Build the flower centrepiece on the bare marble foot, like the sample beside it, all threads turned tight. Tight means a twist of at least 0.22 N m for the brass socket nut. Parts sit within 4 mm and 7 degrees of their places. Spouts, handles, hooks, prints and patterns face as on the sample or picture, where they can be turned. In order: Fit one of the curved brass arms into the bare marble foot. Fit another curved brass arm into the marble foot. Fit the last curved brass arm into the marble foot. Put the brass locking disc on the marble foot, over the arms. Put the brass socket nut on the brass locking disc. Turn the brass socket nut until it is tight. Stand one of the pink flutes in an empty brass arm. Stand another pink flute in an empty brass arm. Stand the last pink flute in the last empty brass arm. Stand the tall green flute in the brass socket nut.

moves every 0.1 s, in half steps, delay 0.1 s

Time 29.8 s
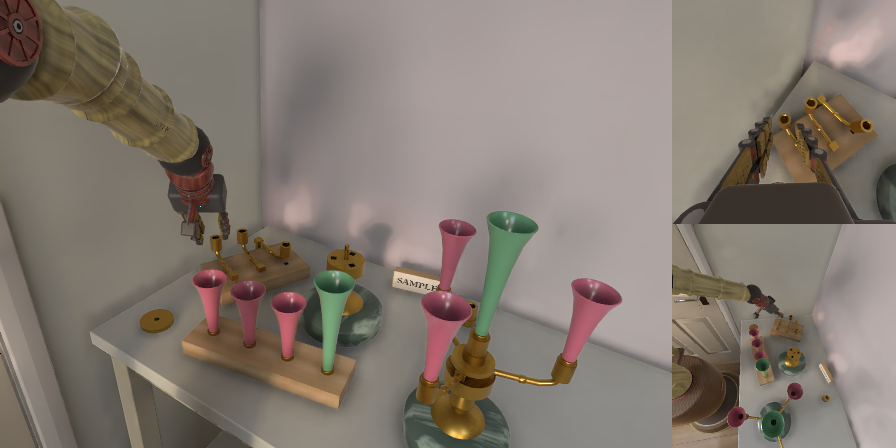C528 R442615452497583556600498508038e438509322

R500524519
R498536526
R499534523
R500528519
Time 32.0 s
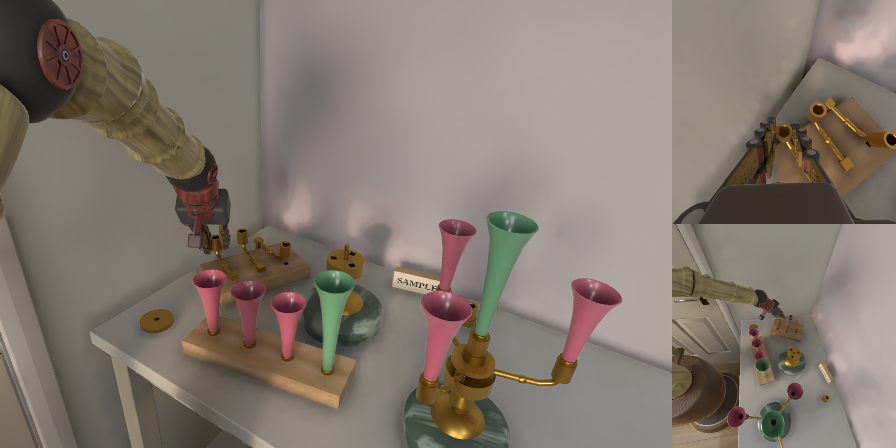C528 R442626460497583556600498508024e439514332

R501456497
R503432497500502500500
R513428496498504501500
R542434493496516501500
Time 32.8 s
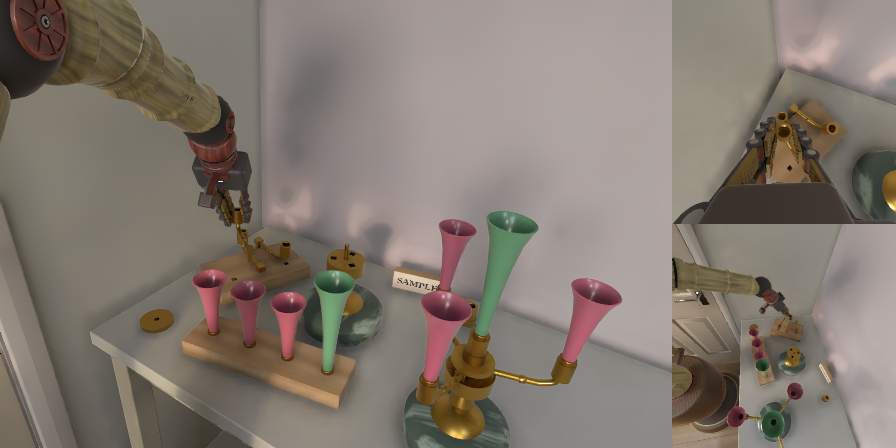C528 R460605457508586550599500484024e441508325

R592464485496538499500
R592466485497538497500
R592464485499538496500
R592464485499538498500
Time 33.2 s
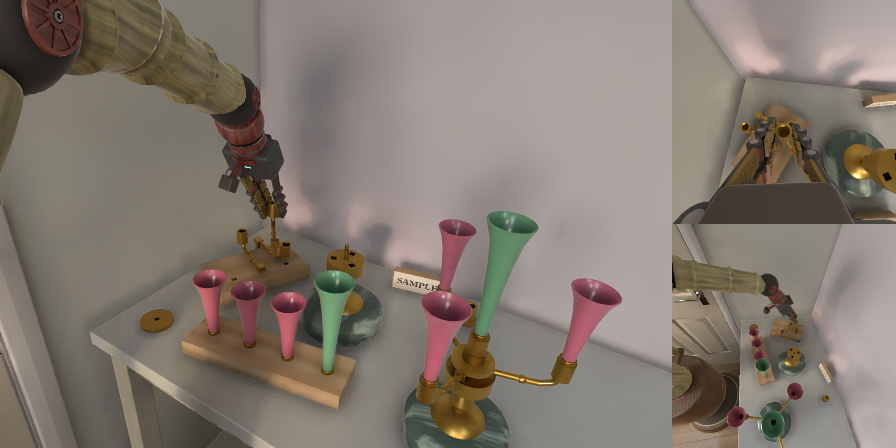C528 R476599454520587545592499461024e444507325

R592464485501538497500
R592464485501538496500
R590464485503538495500
R592464485504538494500
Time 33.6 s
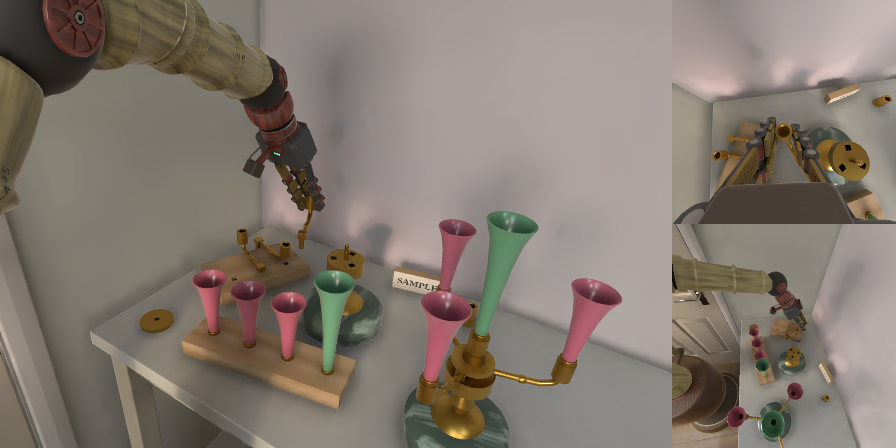C528 R496592451532586538578498438024e447507326

R592464485506538494500
R592464485506536494500
R590468485506536494500
R580486486508532493500
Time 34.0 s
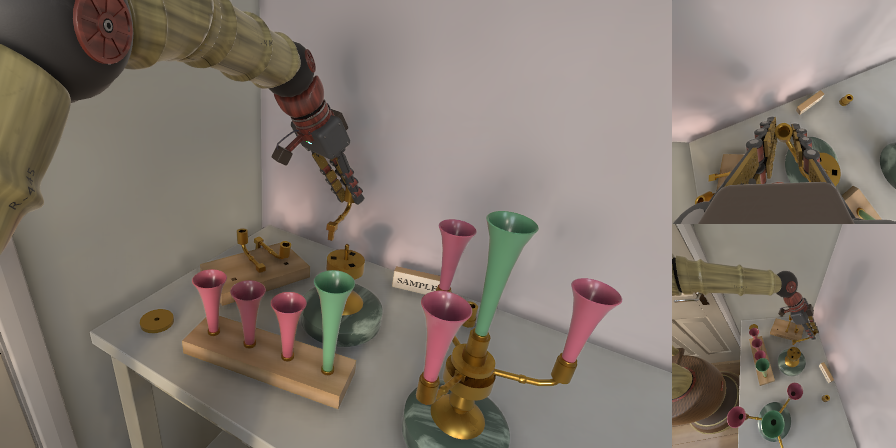C528 R515586448545584532559499419024e450508328

R563510488506526494500
R537526492504516494500
R515528495
R501520497
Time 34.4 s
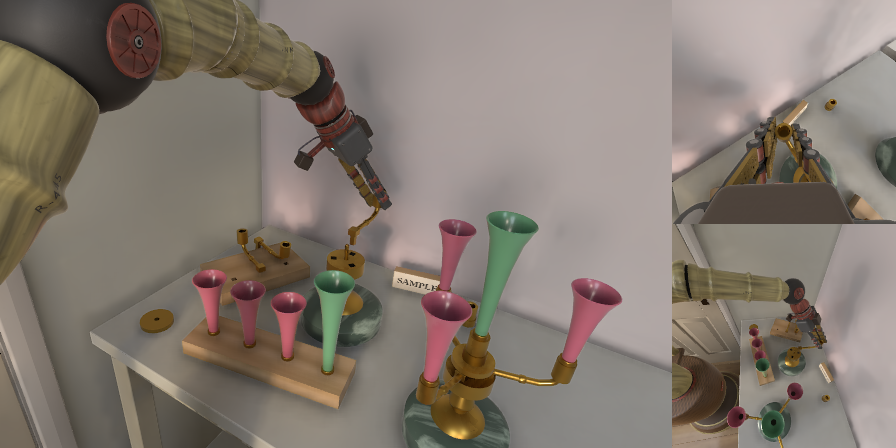C528 R526588447552581527545501411024e454510332

R499506496
hold
hold
hold
R501500497
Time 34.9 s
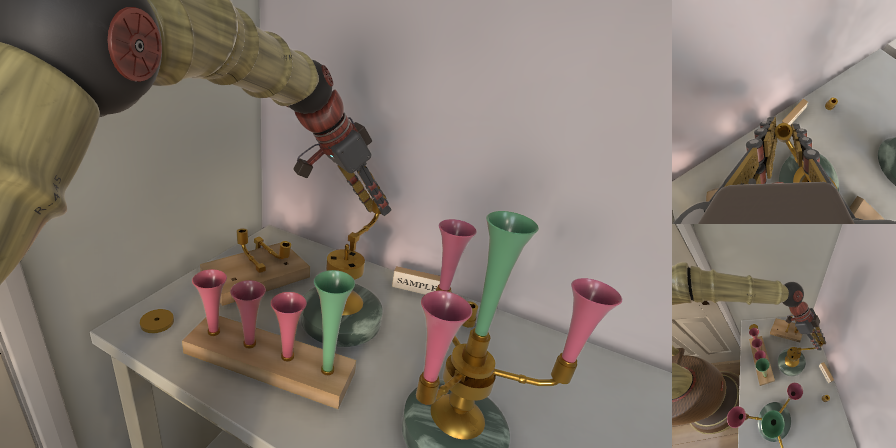C528 R526590446553581527545500411024e454511332

R501506497
R501508496
R501508496
R499508496
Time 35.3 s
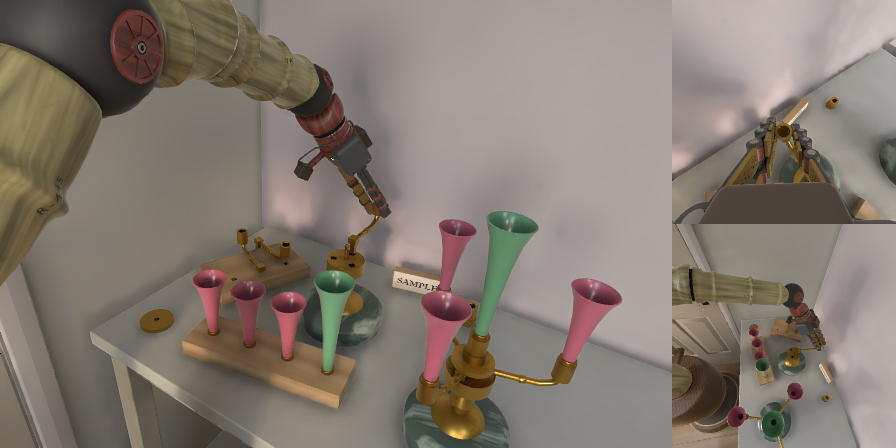C528 R526592446552581527545500411024e454511332

R499508498
R501508497
R501508497
R501508496
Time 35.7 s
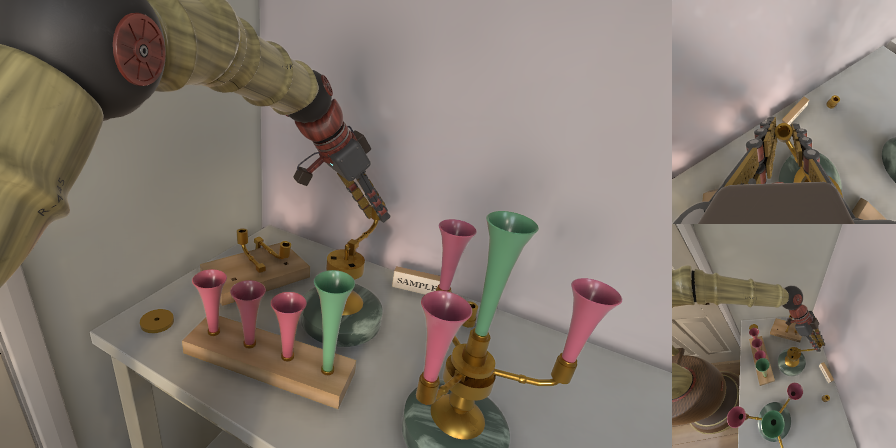C528 R526594447552581527545500411024e454512333

R501508496
R501506497
R499506498
hold
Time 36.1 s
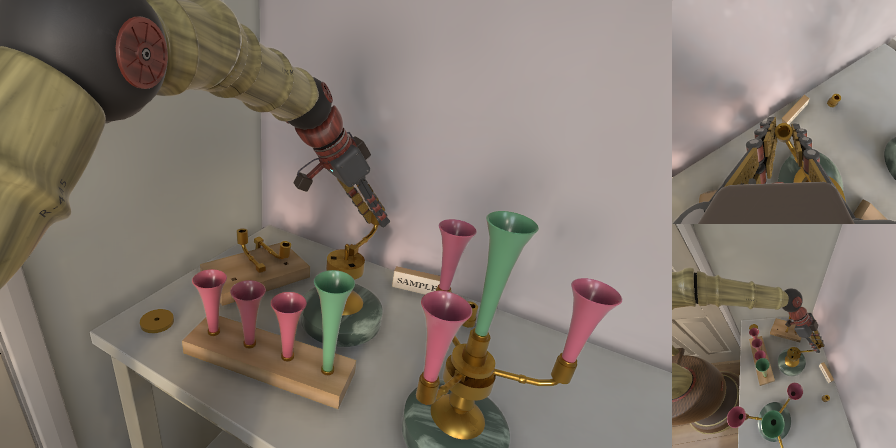C528 R526597446552581527546500411024e454512333

R501500496
hold
hold
R501498497500500500513
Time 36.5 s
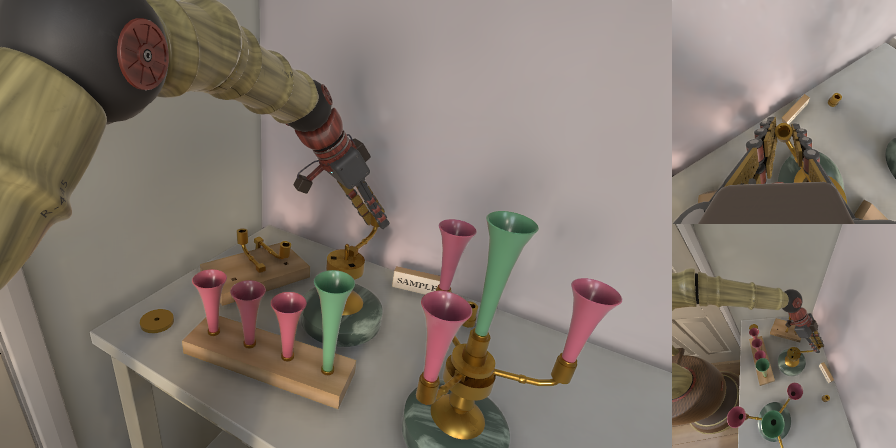C528 R526598446552581527545501411024e454513333

hold
hold
hold
hold
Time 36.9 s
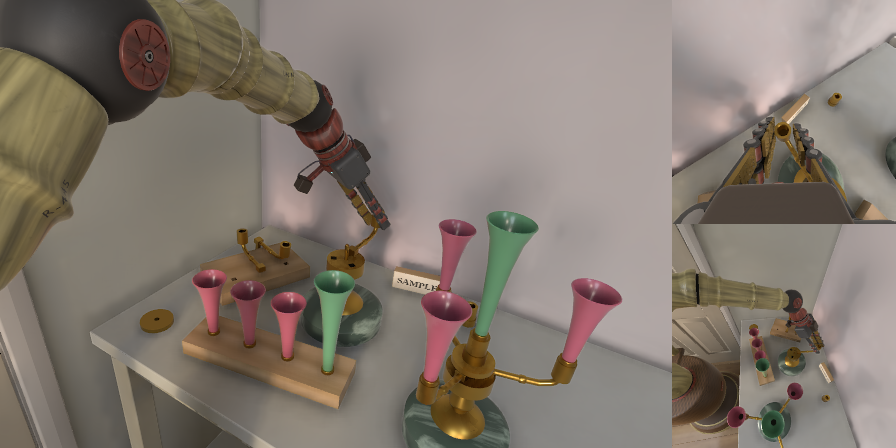C528 R526598446552581527545500411032e455513334

hold
R499496496
hold
hold
R501496497
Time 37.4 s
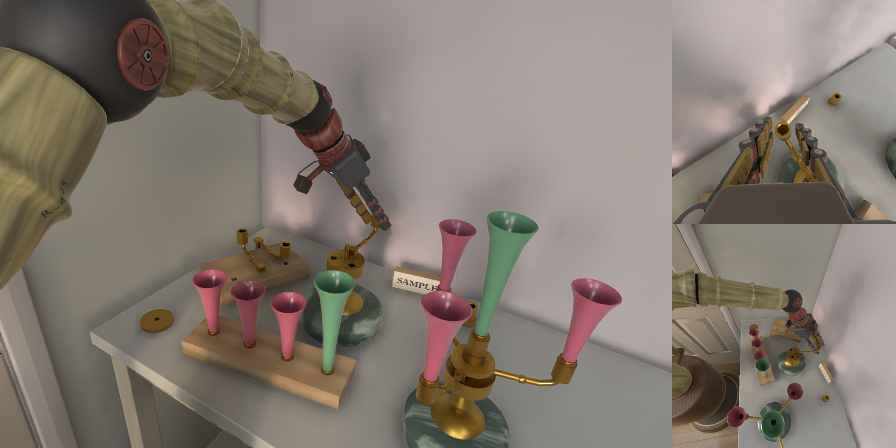C528 R526598446552581527545500411037e454513333

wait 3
R486476490
R472456484501498502500
R449450481501492504500
R436464483499486504500
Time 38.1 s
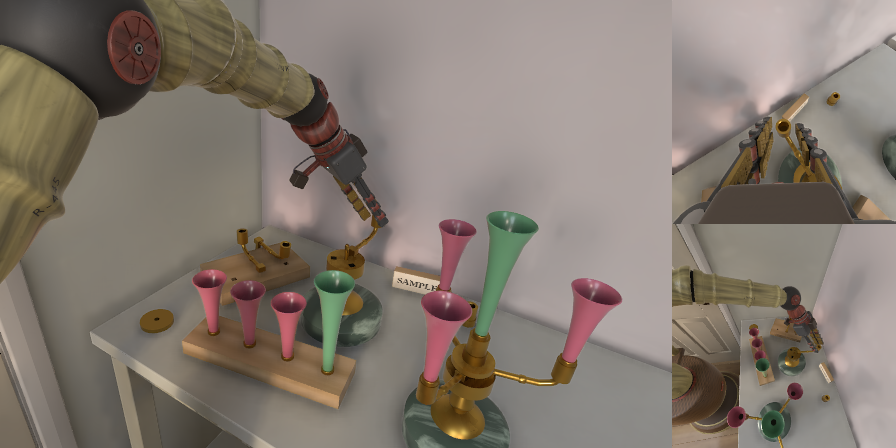C528 R523594445552581528546501411037e453511331

R428498492498476507500
R427528503499468511500
R429544507499466511500
R429542507501466510500
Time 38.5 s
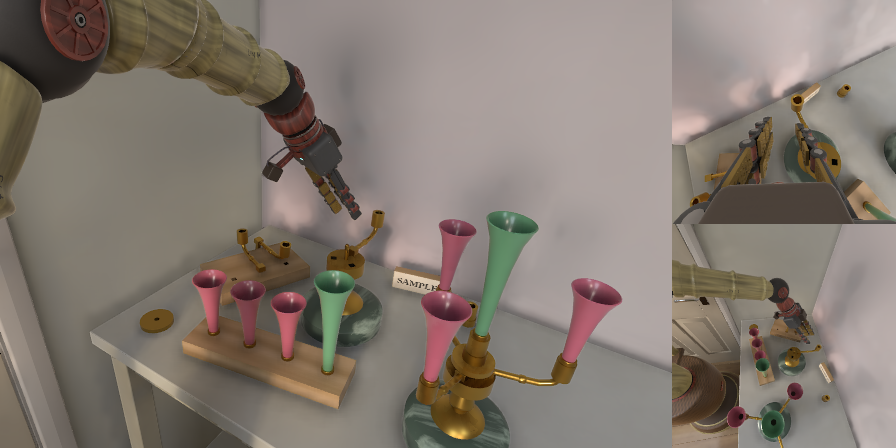C528 R508593444543583535560503420037e448507324

R426542505503464509500
R426542505505464509500
R426542505507464508500
R429544507508464506500
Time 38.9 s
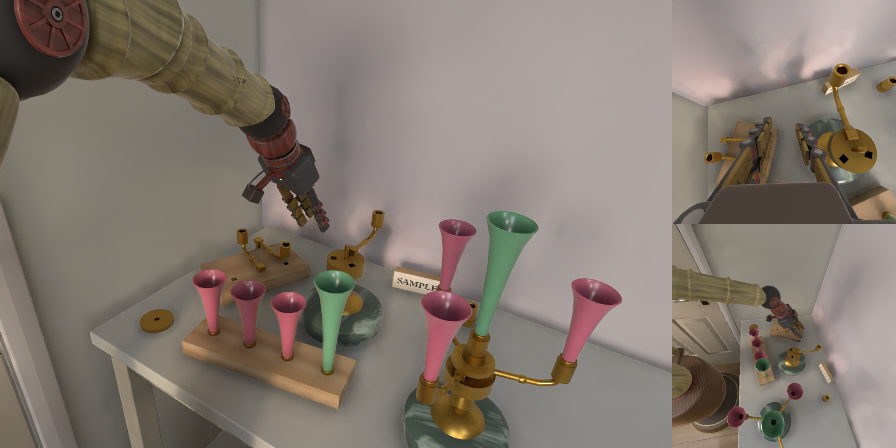C528 R491603446526585547579509440037e446506320

R439546512510468505500
R451548516508474504500
R472542518505484503500
R489532516
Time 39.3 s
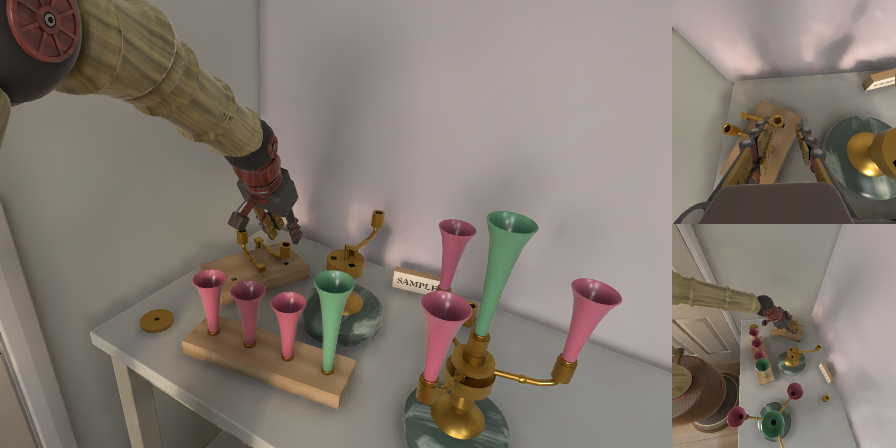C528 R479613449513582555590513458037e446508323

R499516509501498502500
hold
hold
hold
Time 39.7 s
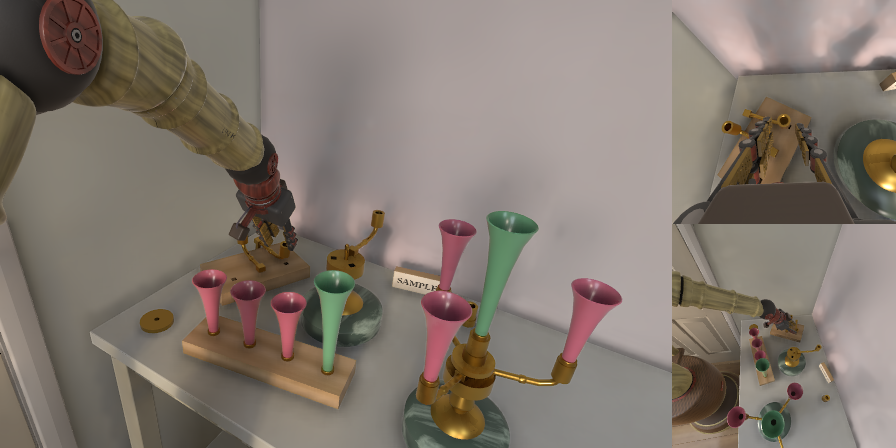C528 R478617452512582556590514460037e447509325

R502510506
R504524518502500499500
R506534523
R506532523
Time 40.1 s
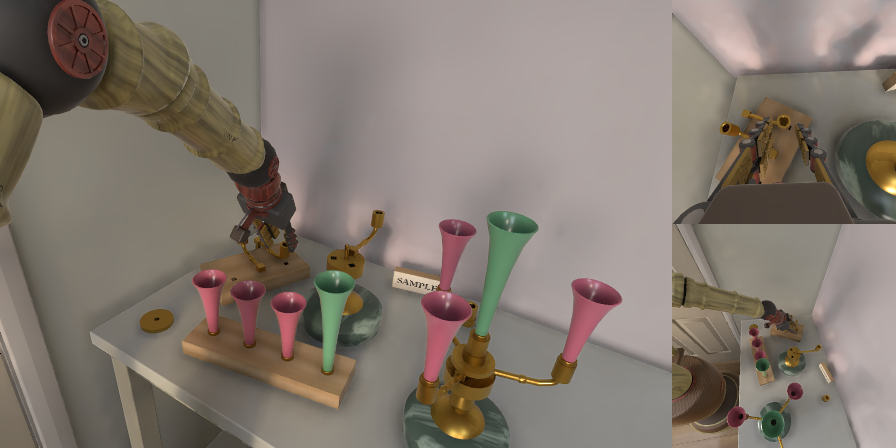C528 R478620453512582556590514460037e447511327

R506526517
R504520511
R502508506
hold
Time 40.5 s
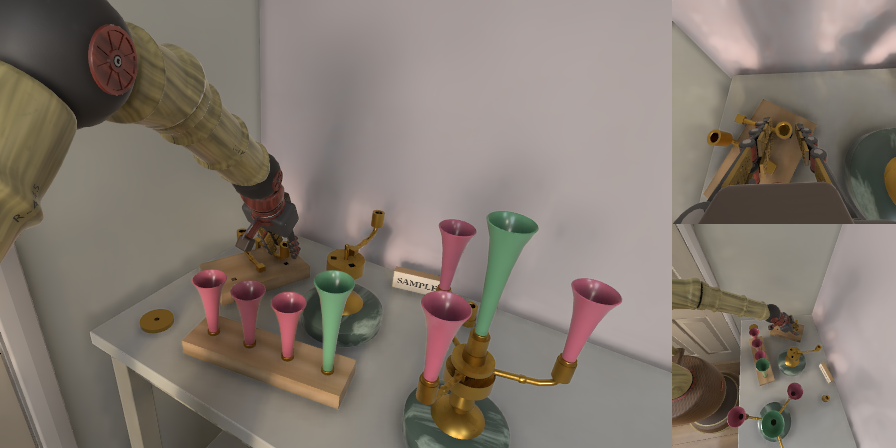C528 R480626458512582556590514460037e449514333

hold
hold
R501498497500500500463
hold
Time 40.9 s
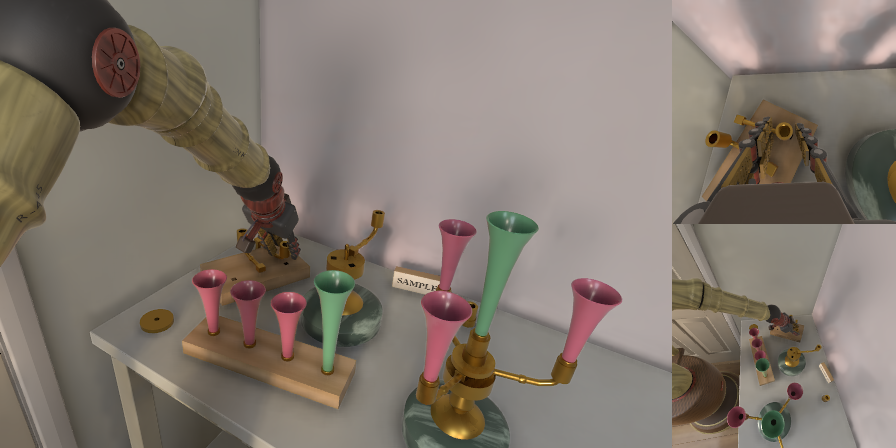C528 R479627458512582556591514460037e449515334

hold
hold
hold
hold
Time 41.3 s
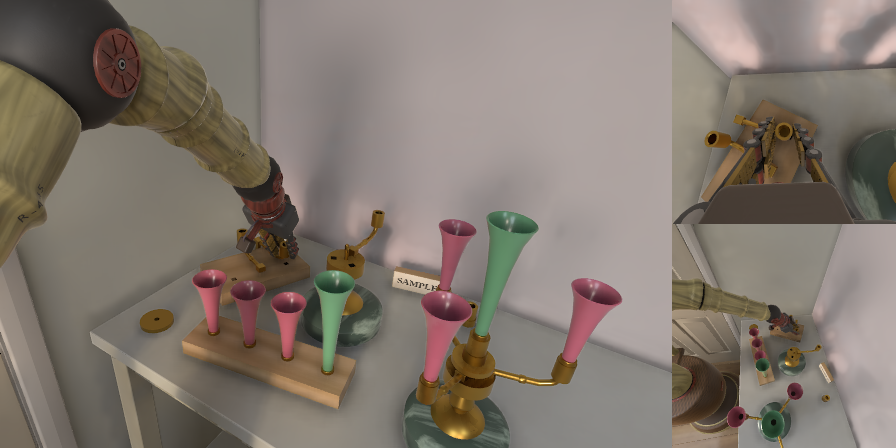C528 R480627458512582556591514460025e449515334

hold
hold
hold
hold
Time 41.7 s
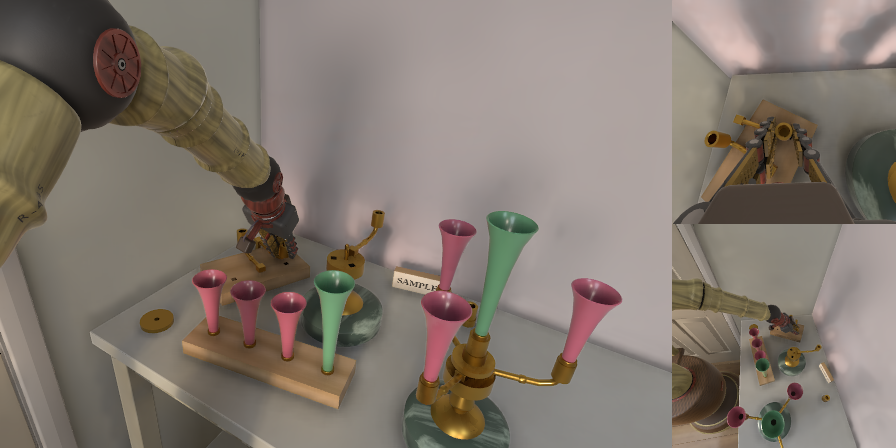C528 R480627458512582556591514460024e449515334

hold
hold
R501474497
R501450497
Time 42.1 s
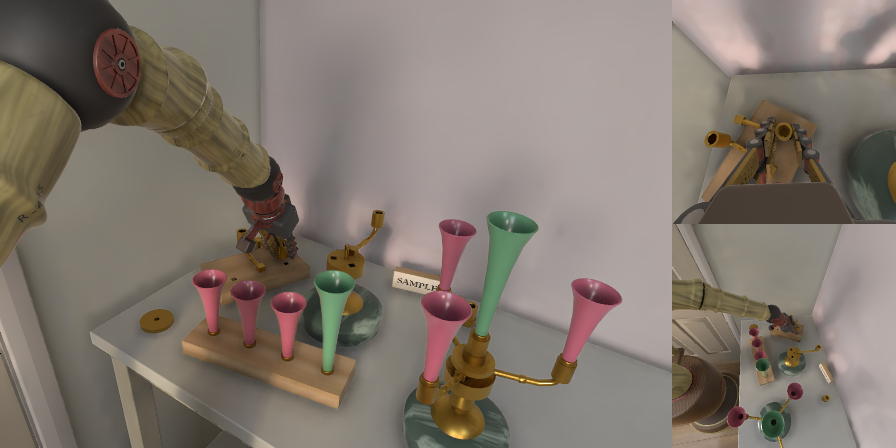C528 R480626458512582556591514460024e449514333

R504428492
R511420482500502500500
R531422458497506499500
R548430434495510497500
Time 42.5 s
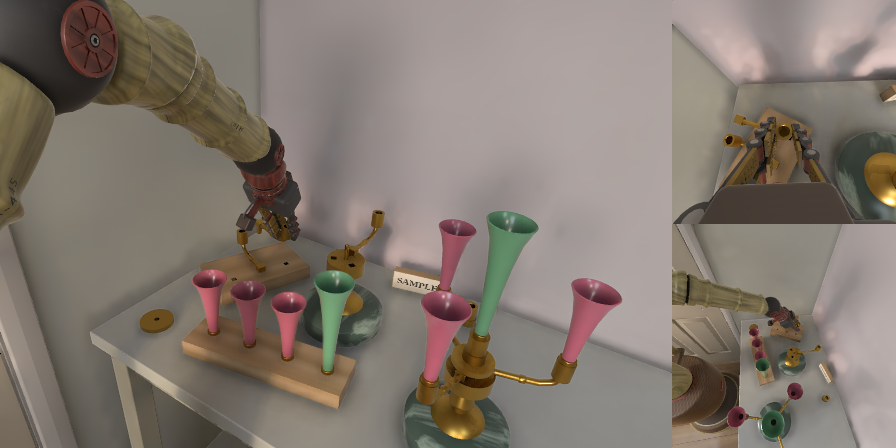C528 R481613456513582556590514459024e448510328

R558436422493512498500
R561440417493514498500
R563442416493514498500
R561442417494514496500
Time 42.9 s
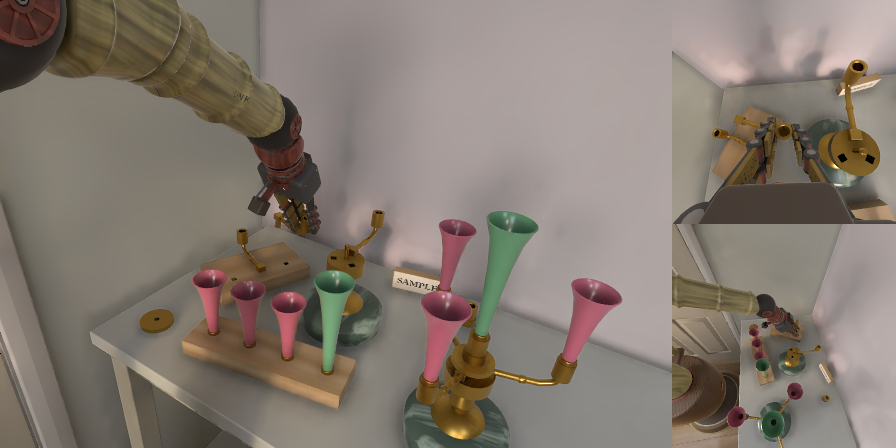C528 R493600440519584551586511451024e447504315

R561442417494514496500
R563444416494514496500
R564446414494514496500
R564452412494514496500
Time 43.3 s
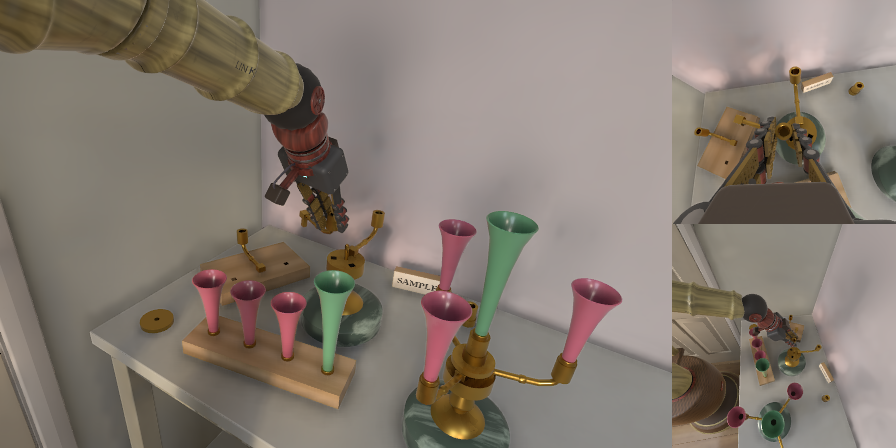C528 R505589422526585546582507443024e444500302

R565460409494514496500
R567472410494514496500
R562500419496514495500
R549528431497512497500
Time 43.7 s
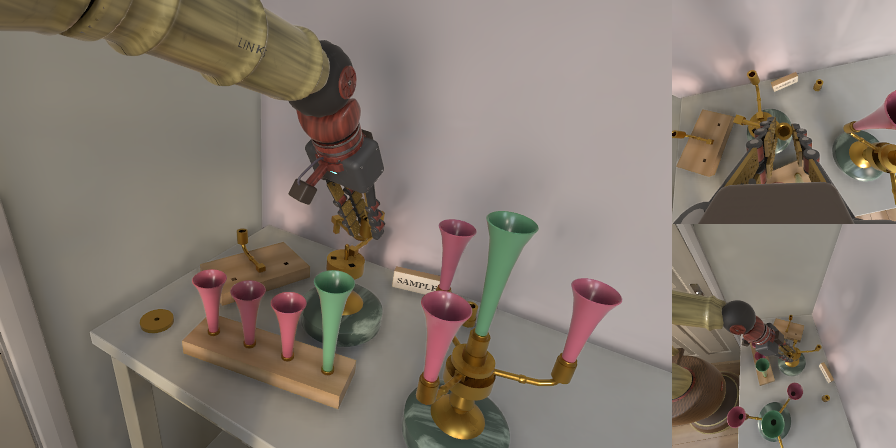C528 R519582404532585541576502435024e441498292

R531540458
R513536481
R503522495
R499508496
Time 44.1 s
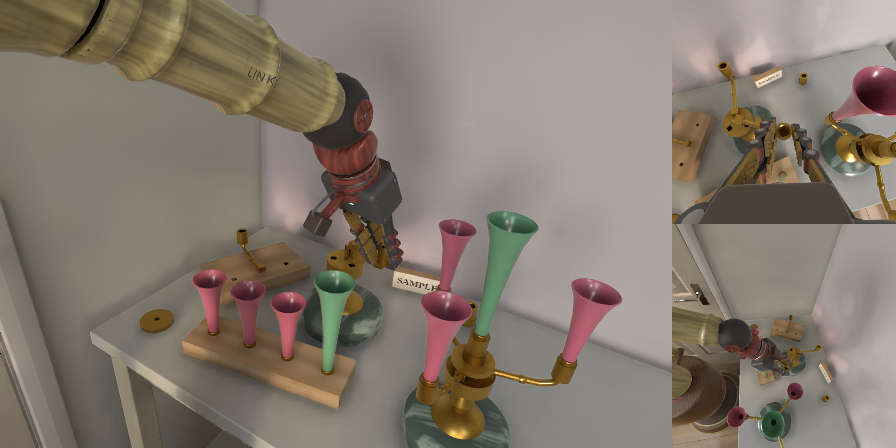C528 R524590397535586538573501432024e441498291

hold
hold
hold
R500500500
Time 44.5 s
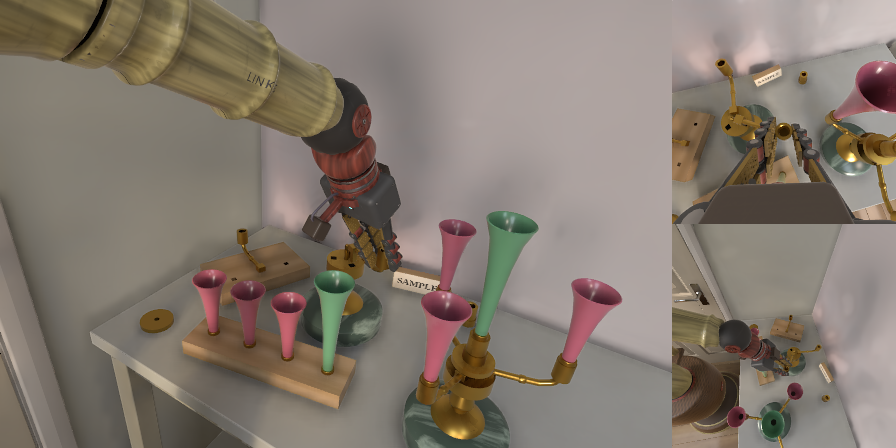C528 R524590397535586538573501432024e441498291

R497504499
R497508499
R497508499
R499506498
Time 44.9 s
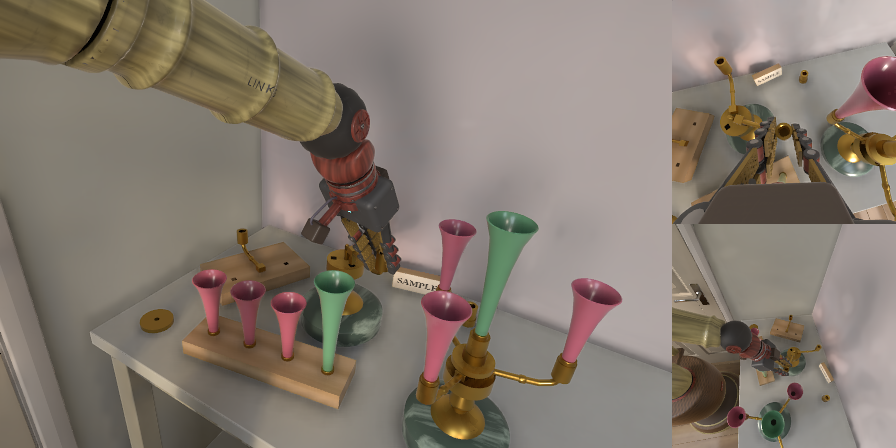C528 R524592397535586538573501432024e441499291

R499506498
R499506496
R499508496
R501508497
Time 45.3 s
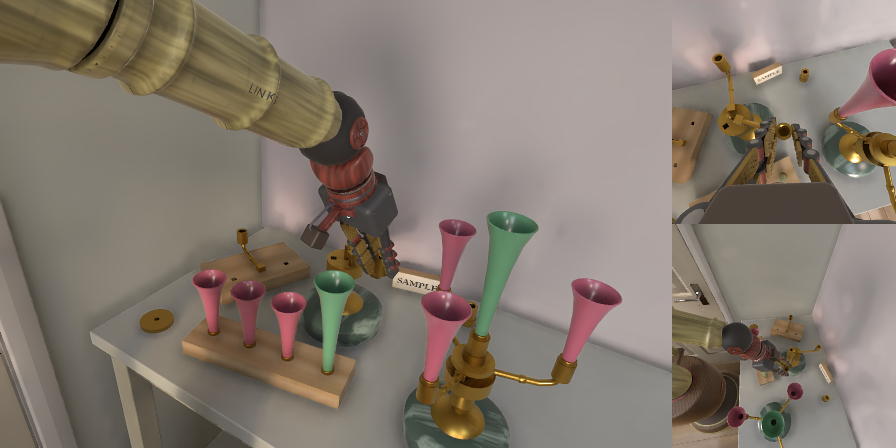C528 R523594397535586538573501432024e442499292

R501508497
R499508498
R499508496
R499506496
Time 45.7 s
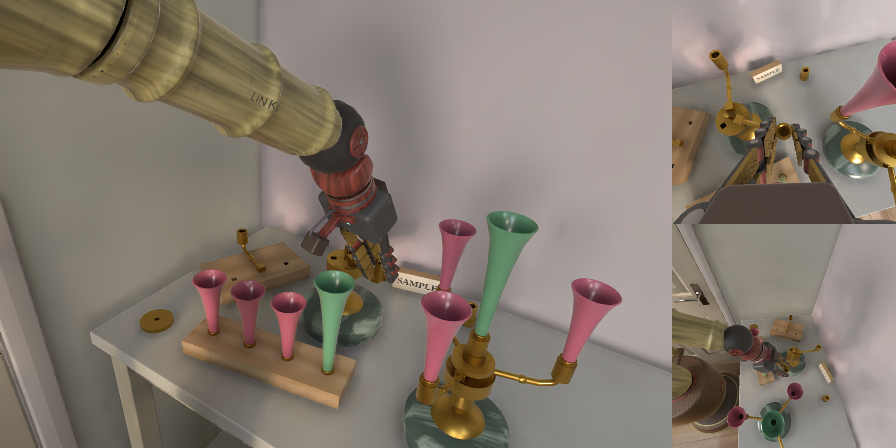C528 R523597397535586538573501432024e442499292

R501506497
hold
hold
hold
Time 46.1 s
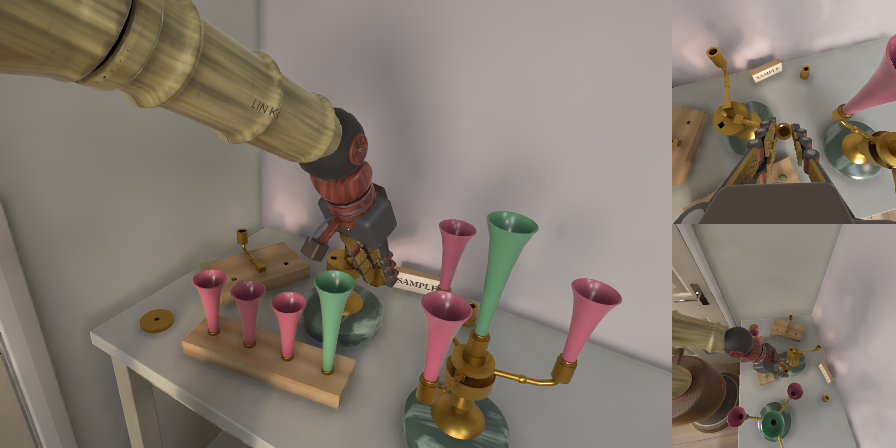C528 R524598397535585539573501432024e443499293

R499498498499500498513
hold
hold
hold
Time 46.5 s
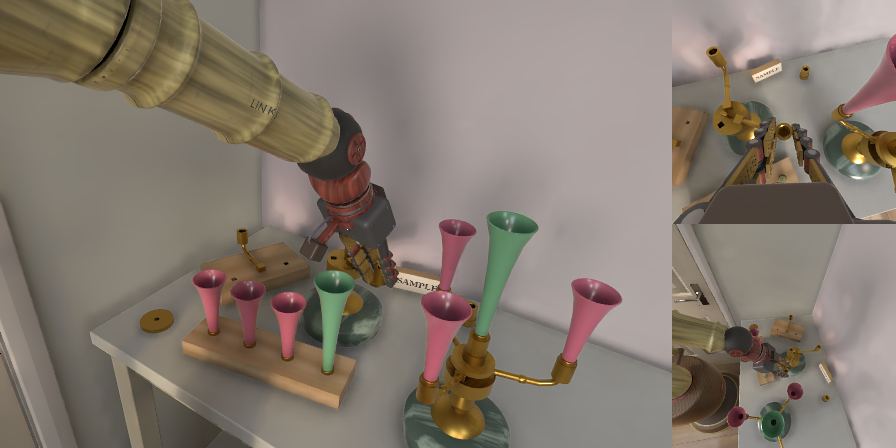C528 R523598397535585538573500432027e442499293

hold
hold
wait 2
R491472486
R479450480
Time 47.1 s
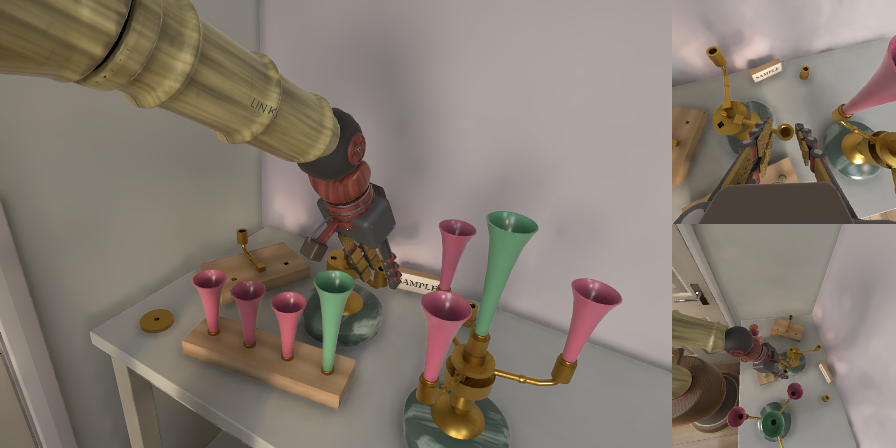C528 R523598397535585538573500432037e442499292

R455444492500498500500
R435462513500494500500
R426488543500492500500
R424512563500492500500
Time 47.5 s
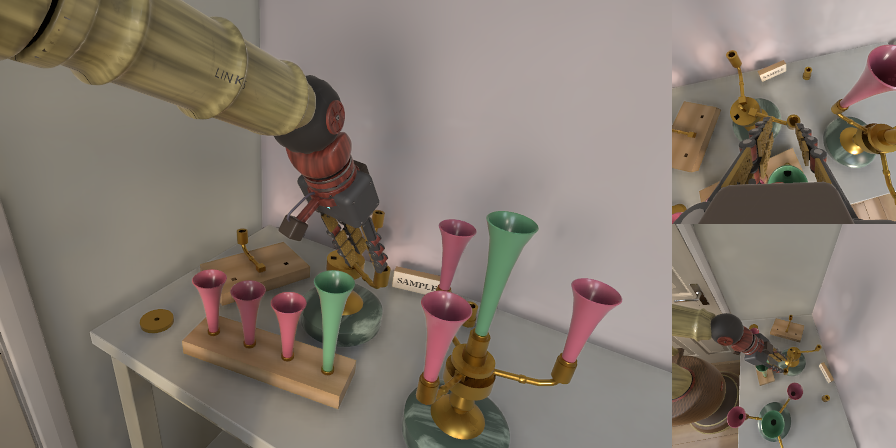C528 R515589396535585539575500433037e437498286

R423526574500490500500
R421526574502488499500
R420524571502488499500
R419524569502490499500
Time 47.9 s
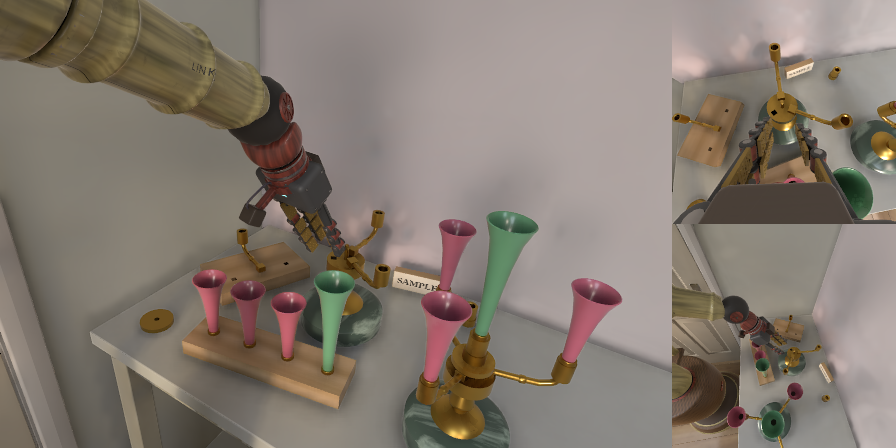C528 R499593411533585541579499438037e439499292

R423524572504490499500
R423524572504488499500
R423526572502488499500
R423526572502490499500
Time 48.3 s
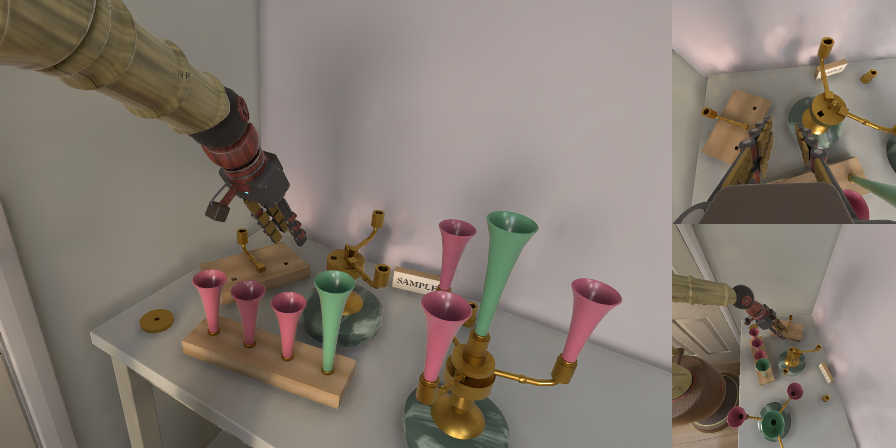C528 R482599427532584544583498444037e440501302

R423524572504490499500
R422522570504488499500
R422524570504488499500
R424526571504488499500
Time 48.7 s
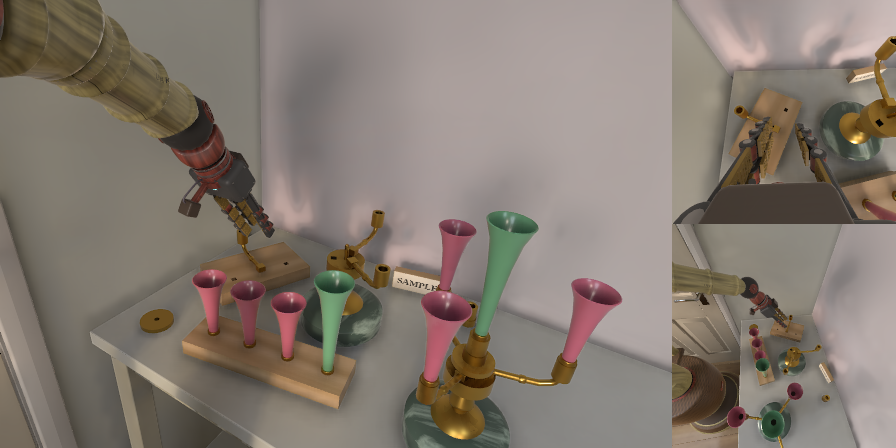C528 R466605443530583547587497450037e438505315

R436530567502490499500
R450532561502492499500
R475532544
R494526527
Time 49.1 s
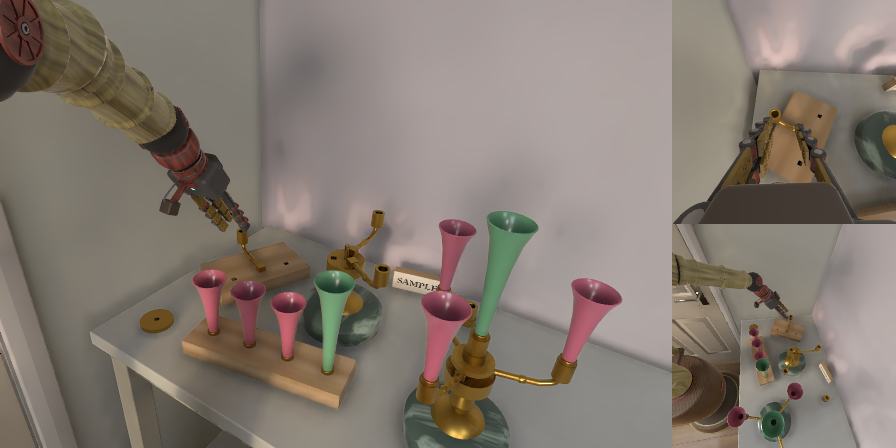C528 R451612459528583549590496457037e434512331

R504512511503498501500
hold
hold
hold
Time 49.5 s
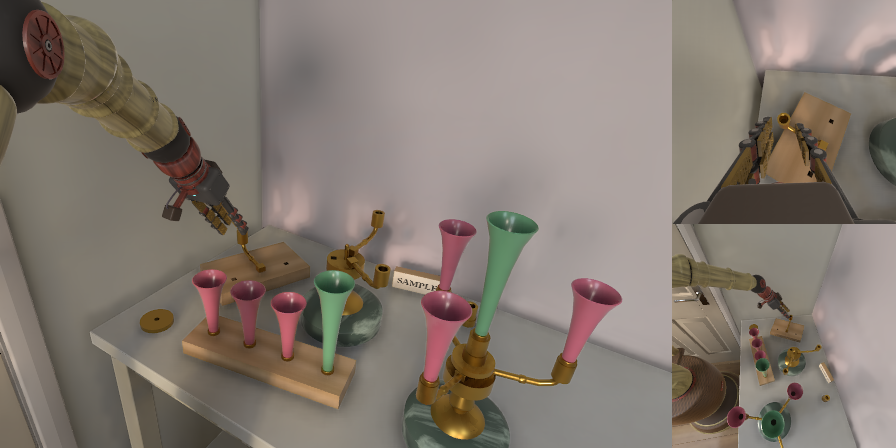C528 R451616462527582550590496457037e435513333

R505510509
R510524518
R514534523
R513532521
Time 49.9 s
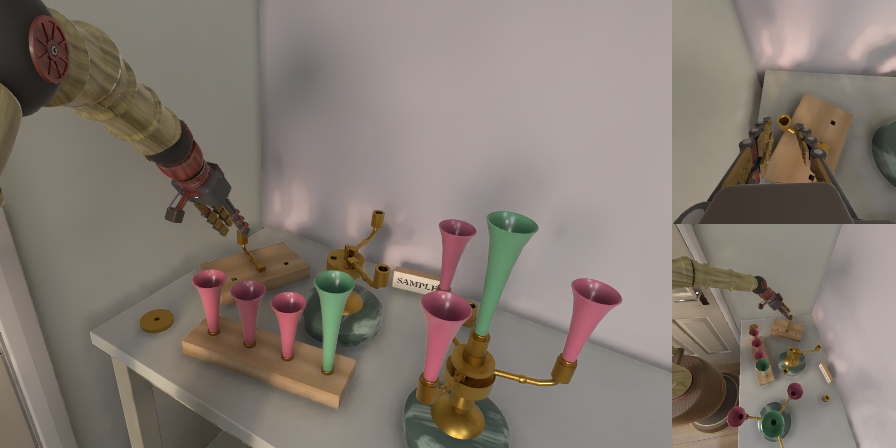C528 R452618464527582550590497457037e435514336

R511528515
R510520511502502499500
R506510506
hold
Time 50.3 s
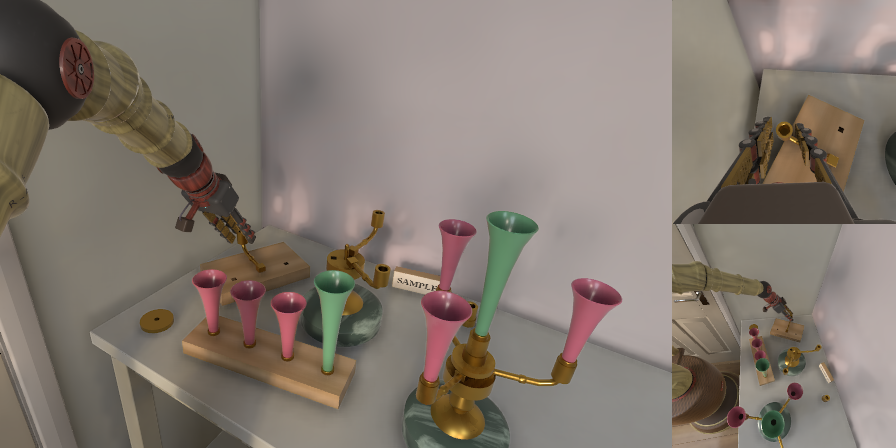C528 R454625468527582550590496457037e436518341

hold
R501496496
R501498496500498500463
hold
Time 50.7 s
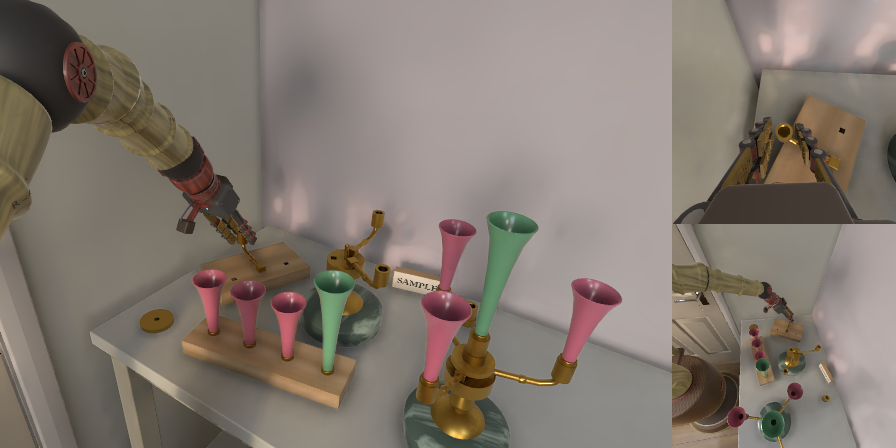C528 R454626468527582550590497457037e436519342

Re498514507
hold
R499494498
hold
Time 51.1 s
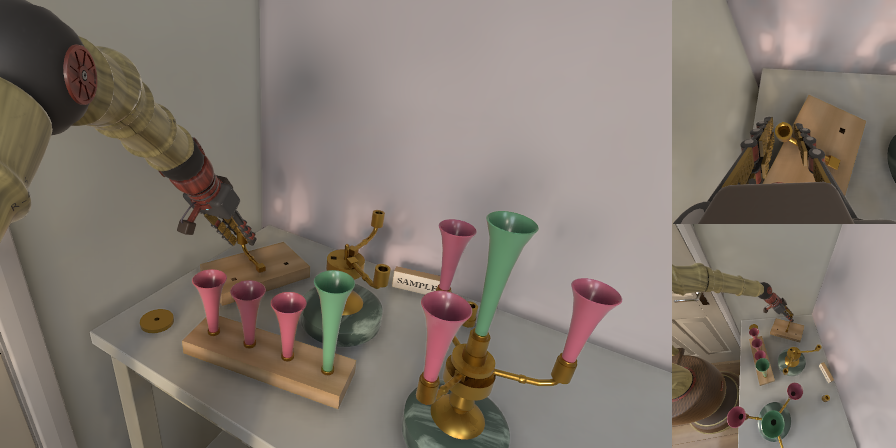C528 R454626468527582550590496457030e436519341

hold
hold
hold
hold
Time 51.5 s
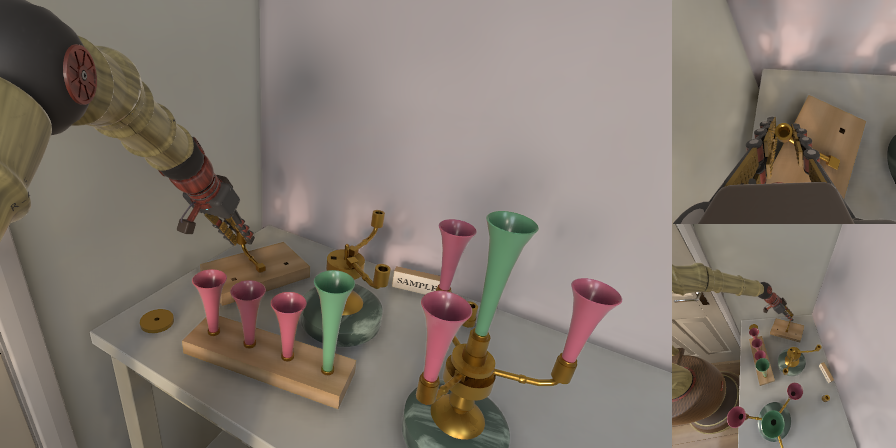C528 R454626468527582550590496457024e436519341

hold
hold
R501476497
R501454497
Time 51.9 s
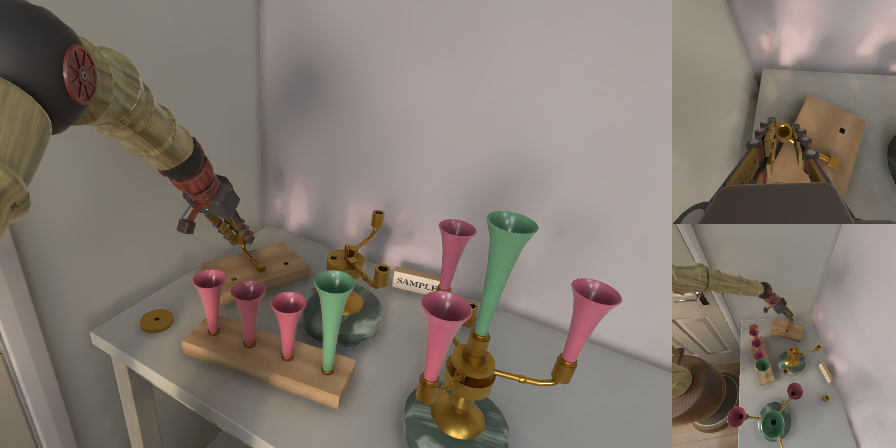C528 R454626468527582550590496457023e436519341

R503432495
R507428489500496500500
R520430470496484501500
R532436450492472503500
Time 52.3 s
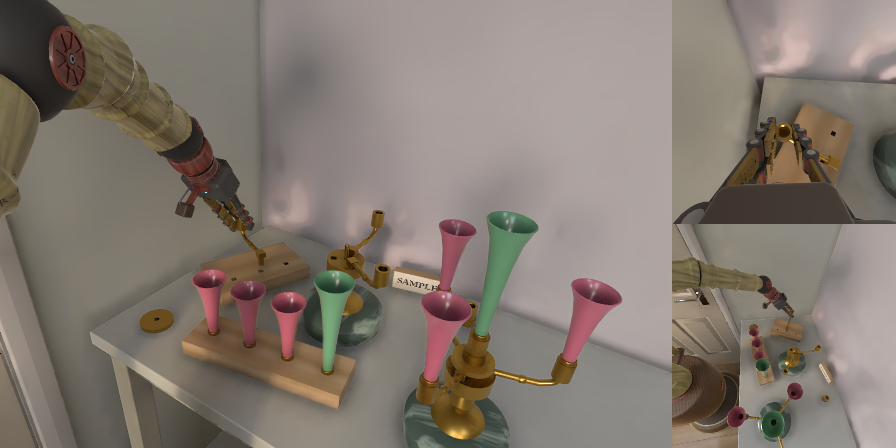C528 R455613467526582551591496460023e437513334

R541446438493464504500
R542452436495462504500
R544456435495464504500
R542456436497464503500
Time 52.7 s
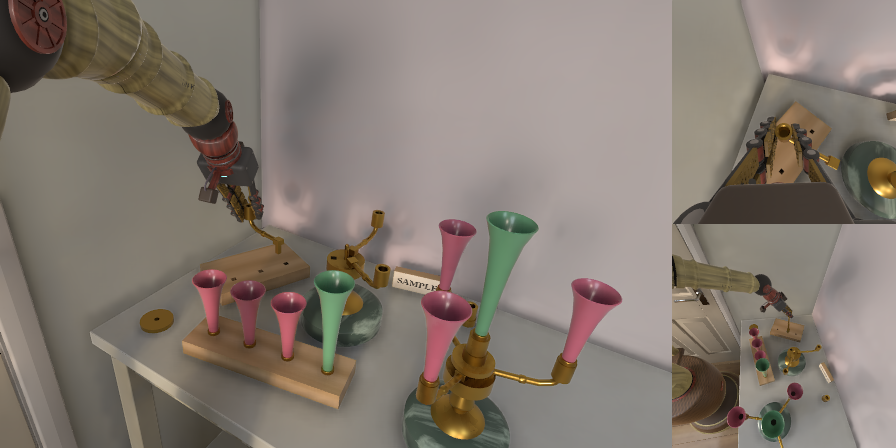C528 R462603456513584552598497481023e441506324

R542456436499462503500
R542456436501462502500
R544456435501462504500
R542456436503462503500
